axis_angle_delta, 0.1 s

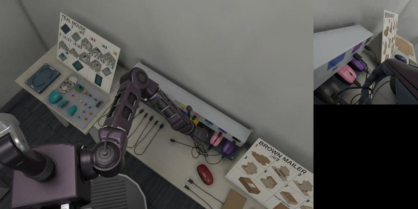R 218 -556 153, 20 -15 -97, -61 -79 0, 0, tips 14 35 91, 16 42 92, 6 38 54, -8 36 48, -18 34 44. Base. Camera -133 -266 1293, 43 -9 -90, -17 -99 2

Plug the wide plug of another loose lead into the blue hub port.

position: -1.3 1.9 0.4; rotation: 0.00 0.00 1.00 7.1; thumb: 0.1 0.6 -0.3; index: 0.1 -0.5 -0.4; middle: 0.0 0.0 0.0; ring: 0.0 0.0 0.0; little: 0.0 0.0 0.0
